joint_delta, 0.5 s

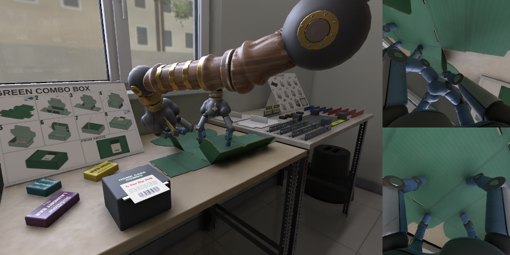R joints 15 49 -93 53 56 -64 47, 692 -42 780, 1 0 -100, 100 -1 1, 131, tips 0 -77 179, 75 1 178, -2 74 179, -77 0 178. L joints -18 11 34 76 34 -71 -76, 710 180 835, 41 -53 -74, -45 59 -67, 11, tips 0 -5 176, 35 0 132, 0 -35 132, 26 0 114. Torso joints 577. Base. Camera 57 583 1067, 76 -59 -26, -62 -79 -1

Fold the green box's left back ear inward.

R488494502479505510491507t500499501i503499501m501504501r499500501 L490497493509503500515505t500505502i500500500m500500501r500500501 T499 B500500500
